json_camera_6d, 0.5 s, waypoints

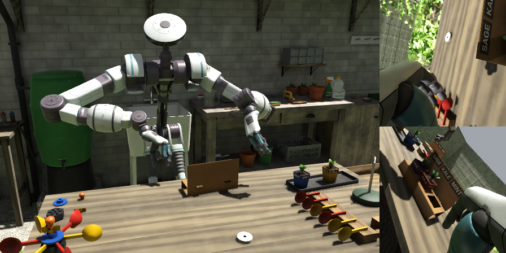R -140 180 1497, 6 99 -11, 79 -11 -61, 38, tips 21 18 153, 22 98 154, 8 54 93. L 341 98 1408, 58 80 17, 24 -37 90, 61, tips 21 -17 154, 30 -98 155, 5 -99 155. Base. Camera 1502, -1 -96 -28
{"right": {"position": [-0.140, 0.180, 1.497], "rotation": [0.615, 0.048, 0.787, 0.787, -0.112, -0.607], "gripper": 0.038, "thumb": [0.021, 0.018, 0.153], "index": [0.022, 0.098, 0.154], "middle": [0.008, 0.054, 0.093]}, "left": {"position": [0.341, 0.098, 1.408], "rotation": [-0.780, 0.481, 0.401, 0.238, -0.365, 0.900], "gripper": 0.061, "thumb": [0.021, -0.017, 0.154], "index": [0.030, -0.098, 0.155], "middle": [0.005, -0.099, 0.155]}, "base": [0.000, 0.000, 0.000]}

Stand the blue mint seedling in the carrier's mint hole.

{"right": {"position": [-0.140, 0.180, 1.497], "rotation": [0.614, 0.047, 0.787, 0.787, -0.111, -0.607], "gripper": 0.037, "thumb": [0.021, 0.019, 0.153], "index": [0.021, 0.097, 0.154], "middle": [0.009, 0.054, 0.093]}, "left": {"position": [0.505, 0.141, 1.402], "rotation": [-0.781, 0.619, -0.081, -0.365, -0.347, 0.864], "gripper": 0.061, "thumb": [0.021, -0.018, 0.154], "index": [0.030, -0.098, 0.155], "middle": [0.005, -0.099, 0.155]}, "base": [0.000, 0.000, 0.000]}
